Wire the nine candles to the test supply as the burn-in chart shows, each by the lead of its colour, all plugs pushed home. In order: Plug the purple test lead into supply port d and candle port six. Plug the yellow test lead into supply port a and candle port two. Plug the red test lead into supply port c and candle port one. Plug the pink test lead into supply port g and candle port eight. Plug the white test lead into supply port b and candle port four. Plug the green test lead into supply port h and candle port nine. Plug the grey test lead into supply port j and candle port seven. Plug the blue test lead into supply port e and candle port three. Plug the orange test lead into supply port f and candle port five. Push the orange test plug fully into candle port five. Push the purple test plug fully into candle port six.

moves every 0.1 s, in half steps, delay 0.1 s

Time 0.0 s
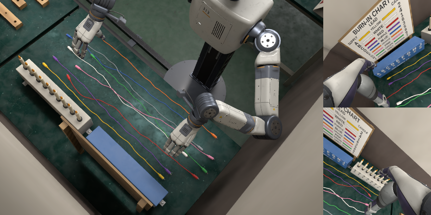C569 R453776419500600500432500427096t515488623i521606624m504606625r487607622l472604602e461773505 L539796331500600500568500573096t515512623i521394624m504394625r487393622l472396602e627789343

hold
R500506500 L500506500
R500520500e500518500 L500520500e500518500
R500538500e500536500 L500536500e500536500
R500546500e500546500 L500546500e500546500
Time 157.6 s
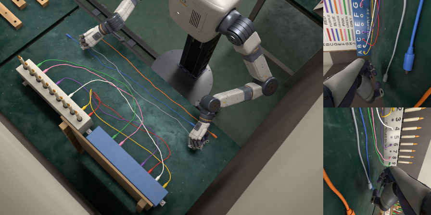C569 R428862478434567535452498412009t518530607i517565608m506544574r490541566l479539559e499849557 L577862339537567436586502552009t518470606i518435608m507456574r490459566l479461559e655838414

R501522499500504500500t500501499i500498499m499500500r500499500l500500501 L500528503t500499500i500501500m499500500r500501500l500501500
R500520500t500503499i500497499m500500499r500500499l500500499 L500526503t500497499i500503499m500500499r500500499l500500499
R500518500t501505498i501495498m500500497r500500497l500500497 L501524501t500502501i500499501m500500501r500500501l500500501
R501514501500502500500t500499500i500500501m500500501r500500501l500500501 L501522499t500499500i500502500m500500501r500499500l501500500
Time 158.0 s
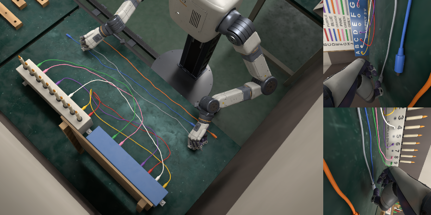C569 R429866478435567536450498413005t518533605i518562607m506543573r490540565l479539559e501850556 L577866339537567436586501552005t518467605i518438607m506456573r490460565l478461559e654839416

R507508507500506500500t500497502l500500502 L500514500t499498501i500503501r500500501
R512504513500508500500r500500502l500500502 L499508501i500504501
R515502519500510500500 Lt500497501i500504501
R515502516500510500500 Lt501497500i501505500
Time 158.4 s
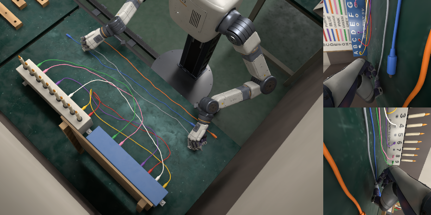C569 R430868479436567538447498415006t518532606i518562608m506543574r490540566l479539560e504851556 L577869339537567436586502551003t517466606i518440608m506457574r490460566l479461559e654840417

R508506512 Lt501501500i501502499
R501510504t500505500 Lt501499498i501504497m500500499r500500499
R500510500 Lt501496497i501506496m500500497r500500497l500500497
Lt501495497i501507497
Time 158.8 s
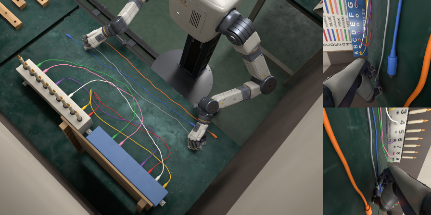C569 R432869482438567541444498417005t517533606i518562608m506543574r490540566l478539560e507851557 L577869339537567436586502551002t517465606i518441608m506457574r490460566l479461559e654840417

R500506497 Lt501494498m500500497r500500497
Lm500500497r500500497l501499498
Lm500500497l501499498
Rt501498499i500498499 Lt501494497i501507497m500500497r500500497l501499498
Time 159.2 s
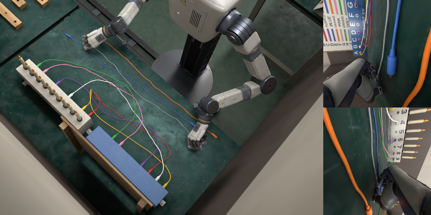C569 R432869482438567541444497417002t516536606i518562608m506543574r490540566l478539560e507851556 L577869340537567436586502551001t517465606i518442607m506457570r490460562l479461556e654840417

Rt502501498i501496498m500500498r500500498l501500498 Lm500500497l500500498
Rt502504497i501493497m500500497r500500497 Lm500500497r500499497l500500498
Rm500500497r500500497l501500497
Rt501505498m500500497r500500497 Lm500499497r500499498l500499498
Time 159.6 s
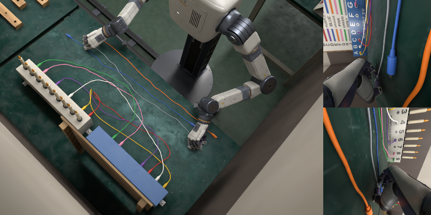C569 R431869482438567541444497417001t517536605i518560606m506543572r490540564l479539558e507851556 L577869340537567436586502551001t517465606i518442607m506456565r490459558l479460553e654840417

Rm500500497r500500497l500500498
R501502499t501507497i501493497m500500497r500500497l500500498 L500504500t502491496i502509496r500499499l500499499
R503494497t502512494i502488494m500500497r500500497l500500498 L501496501t502486493i503514493
R504482496500498500500t502513493m500500497l500501498 L498484504500502500500t502485492i503514492r499499499l500499500
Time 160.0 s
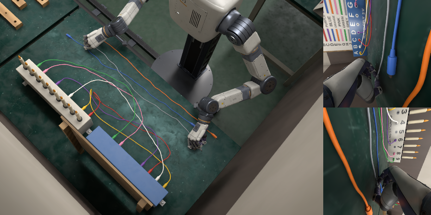C569 R432869482438567541444498417000t517536605i518560607m506543568r490540560l479539555e507851556 L577869339537567436586502552001t517465606i519442608m506455563r490458557l478459551e654840417

R504462493500492500500t502511494i502489495m500500497r500501497l500501498 L494464505500508500500i503514492r499499499
R502452487500484497500t501507497i501493497m500500497l500501498 L483452511500516497500t502489494i502510495l500499499
R491452476499474496500t501506497i501494497m500501498l500501498 L460450516499524496500t501493496i501507497m500499499r500499499
R480462464499468496500r499501499 L433460522500528497500
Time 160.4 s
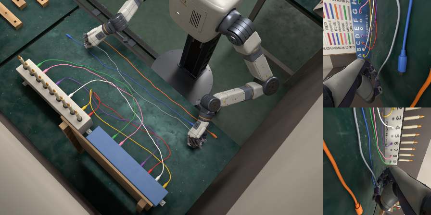C569 R432862480436568536450498413000t517536606i518559607m506543564r490541557l478541552e504850557 L574862341533567433589501545001t517465606i518442608m506455563r490458556l478458551e656837415

R473474457500466494500m500501499l500501499 L412474523500530497500
R469486452500466494500t501508496i501493496m500501499r499502499 L400488525500530497500
R467492451500466494500t502510495i502491495 L396494524500530497500
R467494451499466496500t502511494i502490495 L395494525500530497500t502491495i502508495m500500501
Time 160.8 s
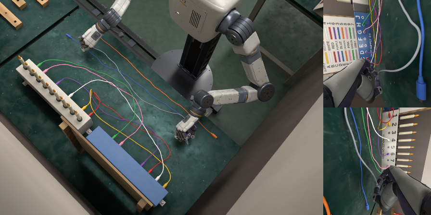C569 R427857470431570520471500404001t517536606i518559607m506545563r490542556l478542551e492845558 L556857346520566428597499526002t517465606i518442608m506454562r490457556l478458550e649838406

R466492452500466497500t502513493i502488494 L397492525500530497500t502489494i502510494
R466492450500466497500t502514492i502487493 L396494527500532497500t502487493i502511493
R466494450502466496500i503487492 L396494527500532497500t501486492i502513493
R467494451501466499500t502515491i503486492 L396494527500530497500t502484491i503514492
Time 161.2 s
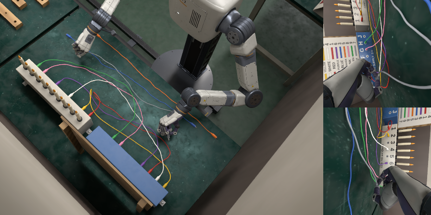C569 R420855459430571505494501400001t517536606i518559607m506545562r490543556l478542551e479839557 L534856350506565425600496505002t518465606i518442608m506454563r490457556l478458550e635841399

R466494452501466499500 L397492525500530497500
R467494451501466499500 L397492525501530499500i500515491
R466494450500466500500 L397492525501530499500
R466494450501466501500 L395494525500532497500
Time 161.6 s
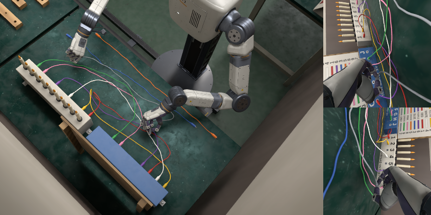C569 R414854449431572490517503402001t517536606i518559607m506545562r490543556l478542551e468831554 L513854355492565425599494485001t517464606i518442609m506454563r490457556l478458550e620842394

R466494452500466503500 L395492525500532497500
R466494452500464503500 L396492527500532497500
R467496451500466503500e470484457 L397492525500530497500
R465496451500466503500 L399496521500530497500
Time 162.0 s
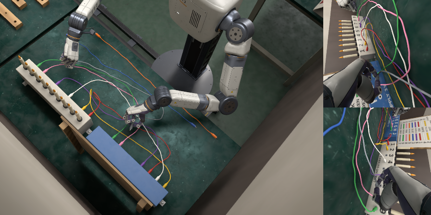C569 R407853439434571475540504408001t517536606i518559607m506545562r490543556l478542551e459825548 L491853360478565428593491464001t517465607i518442609m506454563r490457556l478458550e603840389

R465504451500466503500 L409502509501530499500
R463508455498466504500 L424508495500532497500
R469510461498466504500t502515492 L444512484500532497500
R474510470497466506500t502510495i502491495 L462514481500530497500
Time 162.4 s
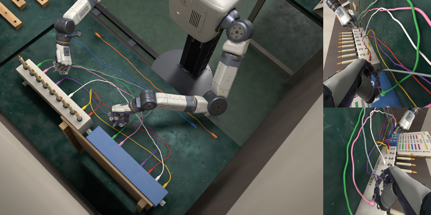C569 R400854428440569460560505420001t517536606i518559608m506545562r490543556l478542551e455823536 L473853362465566434583489445001t517465607i518442609m506454563r490457556l478458550e589834386

R484508480497470506500t501507497i501494497 L482512481501524499500
R492506488498478504500 L492506486501518499500
R496502496 Lt503486492i503513492m500500499
Lt502491495i502508495
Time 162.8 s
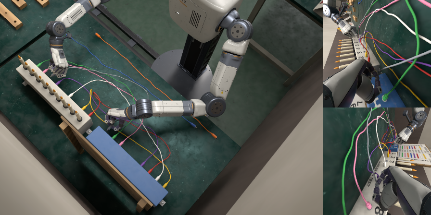C569 R397855424446567448573506432001t517536606i518559608m506545562r490543556l478542551e453823528 L469855359456567440573488433001t517465607i518442609m506454563r490457556l478458550e586829382

Lt502492496i502507496
L500500500
Li501507496
hold
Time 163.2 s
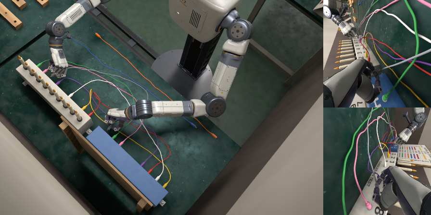C569 R397855424446567448573506432001t517536606i518559608m506545562r490543556l478542551e453823527 L469855359456567440573488433001t518465606i519442609m506454562r490457556l478458550e585828381

hold
R492508497501494499500i501493496 L494508497503506497500t501492495i501508496
R487516493503488497500t501508496 L489514491504510496500t501491495
R489514491503488497500 L488512490
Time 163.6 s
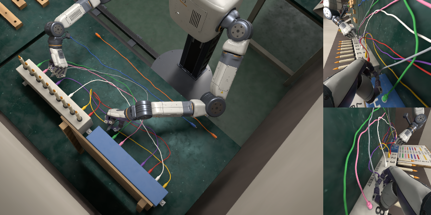C569 R396856424449568447576506435001t517536606i518559608m506545562r490543556l478542551e453823524 L468856358455569443571488430001t518465606i519442608m506455562r490457556l478458550e584827381

R493510493 L492508491
R496502496 L496502496
R497500497 L497500497
R496500496 L497500497
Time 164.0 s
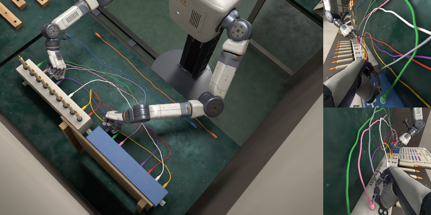C569 R395858422451568446578506437001t517536606i518559608m506545562r490543556l478542551e452822521 L466857357455569443570488429001t518465606i519442608m506455562r490457556l478458550e583827381

R496500496 L497500494
R495500494 L496500493
R495500494 L495500494
R495500494t501509495i502492496 Lt501490495i501509495
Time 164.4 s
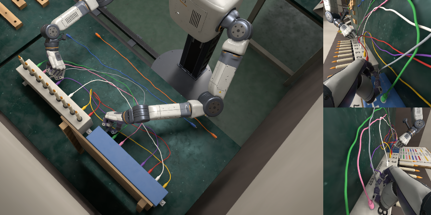C569 R394858422451568446578506437001t518536606i518559607m506545562r490543556l478542551e452822520 L466857356455569443570488429001t518465606i519442608m506455562r490457556l478458550e582826381

R496502496500502500500t501511494i502490495 L496502496t501488494i502511494m500500501
Rt500513493i502489494 Lt501486493i502512493
Rt501514492i502487493 Lt502485491i503514492
Rt501516491i503486492 Lt502483490i503515491
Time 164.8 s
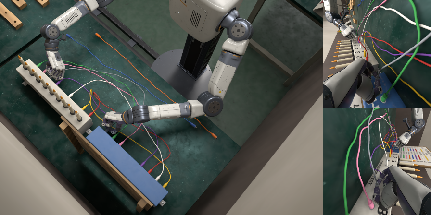C569 R394858421450568446577506437001t518536606i518559607m506545562r490543556l478542551e452822520 L466857356455569443570488429001t518465606i518442608m506455563r490457556l478458550e581826381

Rt501517490i503484491 Lt502482488i504517489
hold
hold
Rt502517490 Lt502482489
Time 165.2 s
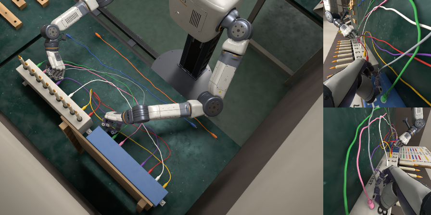C569 R394858422450568446577506437000t517537606i519558608m506545562r490543556l478542551e452822520 L466857356455569443570488429001t518465606i518442608m506454563r490457556l478458550e581826381

hold
hold
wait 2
R496502493500498500500 L496502493500502500500
R493502490500494500500 L493502490500504500500
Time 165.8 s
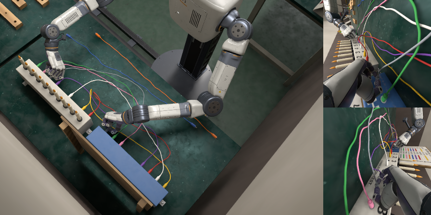C569 R394857422450568446577506436000t517537606i520559608m506545562r490543556l478542551e452822520 L466857356455569443570488429001t518465606i518442608m506454563r490457556l478458550e581826381

R490502487500492500500 L490502487501506501500
R489504486500494500500 L489502483500506500500
R486504483499496501500 L488502481500506500500
R485504481 L485502481
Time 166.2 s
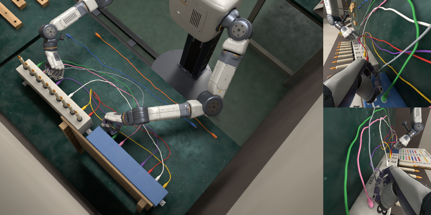C569 R393857421452568444579506440001t517536606i520559608m506545562r490543556l478542551e452821517 L465857355453569445567488427001t520465606i518442608m506454563r490457556l478458550e580825381

R482504478 L484504480
R482504475 L481506477
R485504478500500500500 Lt498482489
L488504484
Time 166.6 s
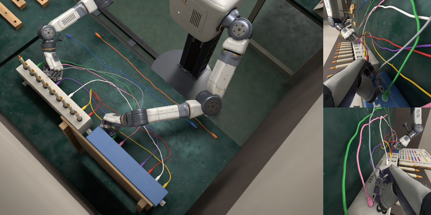C569 R392857419453568444580506441001t518536605i520559608m506545562r490543556l478542551e451820514 L464857354452569446566488426001t521465606i518443608m506454563r490457556l478458550e578824381

hold
hold
hold
R495502494t501509496i501491496
R500500500t500499500i500499500
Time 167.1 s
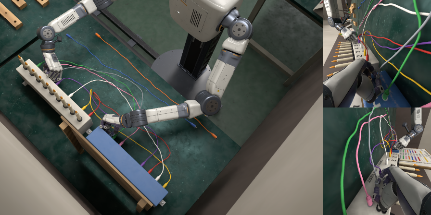C569 R392857419453568444580506441001t518536605i520559608m506545562r490543556l478542551e451820513 L463857353452569446566488426001t521465606i518443608m506454563r490457556l478458550e578824381

R511504509500506500500t500498500i500502500
R518506516499512501500
R515508513
R504504504
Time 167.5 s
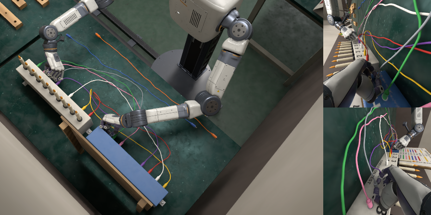C569 R394857420450567445578507437003t518535606i520560608m506545562r490543556l478542551e452822518 L463857353452569446566488426001t521465606i518442608m506454563r490457556l478458550e578824381

Rt500501500
Rt499500500i499500500m500499505r500498503l500500502
R499504499t499499501m500499506r500498506l500500503
Ri499500500m500500506l500500503
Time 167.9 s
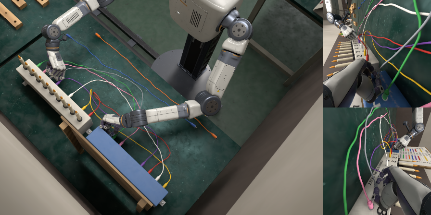C569 R394857421449567446577507436003t518535606i520561608m506545564r490542557l478542551e453823520 L463857353452569446566488426001t521465606i518443608m506454563r490457556l478458550e578824381

Ri499500500m500499505r500500504l501498504
Rt500499500m500499505r500500504l500499503
Rr501499503
Rm500500502r500500502l500500502
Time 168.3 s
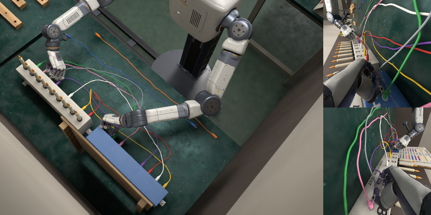C569 R395857421449567445577507436003t518534606i518561608m506543571r490541563l478540556e453823520 L463857353452569446566488426001t521465606i518443608m506454563r490457556l478458550e578824381

Rm500500501r500500502
R496506496l501498502
Rl501499502
R496506496m500501501
hold
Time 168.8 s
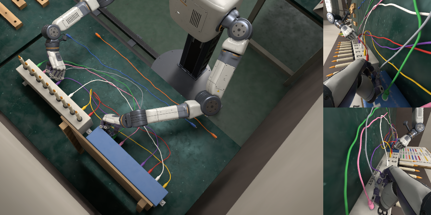C569 R394858421449567446577507436004t518533606i518561608m506543574r490540566l479539560e453823520 L463857353452569446566488426001t521465606i518443608m506454563r490457556l478458550e578824381

hold
R497506497
R499508499
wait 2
R497504497
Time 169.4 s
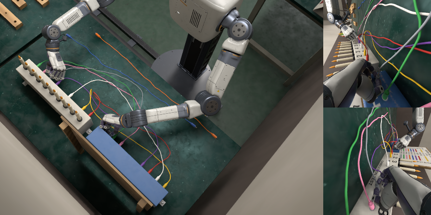C569 R394858421449567446577507436004t517533606i518561608m506544574r490540566l479539560e453823520 L463857353452569446566488426001t521465606i518443608m506454563r490457556l478458550e578824381

Rt500505500i500495500
hold
Rt500502500i500497500
Rt501505497i501494496m500500499r500500498l500500499
Rt502511493i503488492m500500497r500500497l500500497
